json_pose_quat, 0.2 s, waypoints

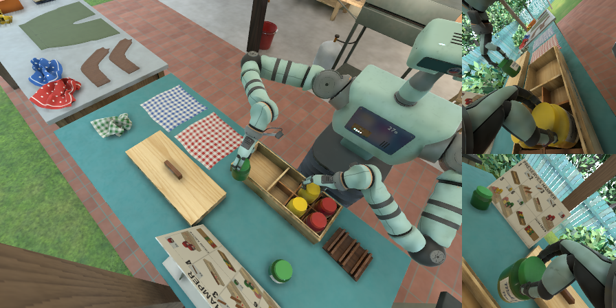R 479 -289 968, 5 1 -100, 99 9 5, 48, tips 14 9 105, 17 70 105, 4 70 105. L 325 -43 887, 0 0 -100, -45 89 0, 48, tips 13 -8 105, 18 -68 105, 3 -69 105. Base. Camera 843 -75 1646, -44 -33 -83, -68 73 7
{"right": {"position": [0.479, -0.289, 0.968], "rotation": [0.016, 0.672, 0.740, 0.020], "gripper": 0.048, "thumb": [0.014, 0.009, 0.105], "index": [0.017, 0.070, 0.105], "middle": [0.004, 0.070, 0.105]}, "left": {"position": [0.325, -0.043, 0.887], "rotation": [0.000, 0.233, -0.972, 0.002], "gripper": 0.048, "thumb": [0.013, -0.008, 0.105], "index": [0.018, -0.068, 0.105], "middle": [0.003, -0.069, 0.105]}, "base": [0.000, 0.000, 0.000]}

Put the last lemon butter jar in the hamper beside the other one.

{"right": {"position": [0.479, -0.289, 0.970], "rotation": [0.017, 0.672, 0.740, 0.020], "gripper": 0.033, "thumb": [0.016, 0.049, 0.092], "index": [0.017, 0.042, 0.099], "middle": [0.005, 0.056, 0.102]}, "left": {"position": [0.325, -0.044, 0.883], "rotation": [-0.001, 0.233, -0.972, 0.003], "gripper": 0.033, "thumb": [0.016, -0.047, 0.092], "index": [0.017, -0.042, 0.098], "middle": [0.004, -0.053, 0.101]}}
